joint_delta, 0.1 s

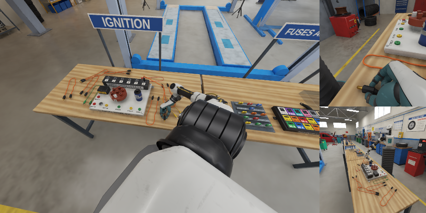R joints -8 50 69 108 -79 -53, 251 -404 13, -37 52 -77, 82 57 -1, 4, tips 16 34 124, 16 61 124, 7 45 63, -10 43 56, -22 42 51. Torso joints 445. Base. Head -52 55. Camera 34 -63 736, 35 -45 -82, -79 -61 0

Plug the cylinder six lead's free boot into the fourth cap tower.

R501500499500499499496t501511497i502489496m500500500r500500500l501499500 B500500500
